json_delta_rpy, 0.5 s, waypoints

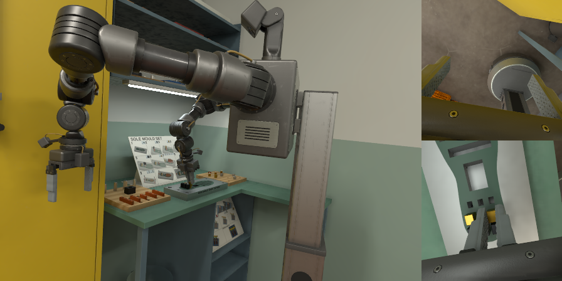R 445 -324 73, -10 -33 -94, -96 29 0, 12. L 519 362 170, 0 0 -100, 0 -100 0, 110. Base. Camera -79 934 409, 32 -94 -9, -94 -33 8

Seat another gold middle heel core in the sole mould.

{"right": {"position": {"x": -0.6, "y": 0.2, "z": -11.5}, "rotation": {"roll": 0.0, "pitch": -0.1, "yaw": 0.0}, "grip": 0.00}, "left": {"position": {"x": 0.1, "y": 0.5, "z": -0.3}}}
